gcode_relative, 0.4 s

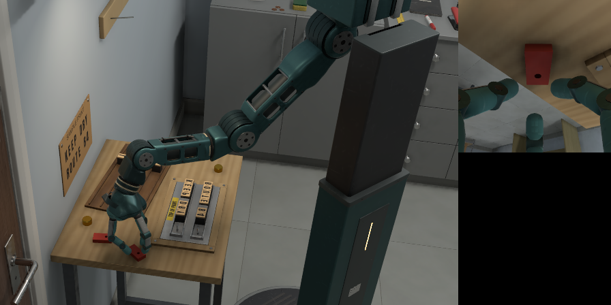R 125 543 43, -41 -4 -91, -36 -91 21, 37, tips 0 -27 152, 24 14 152, -23 13 152. Base. Camera -946 1174 1239, 62 -53 -58, -61 -79 7

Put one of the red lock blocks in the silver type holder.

G91 G1 X-1.0 Y-1.3 Z-5.1 A0.0 B0.0 C0.0 S38.7
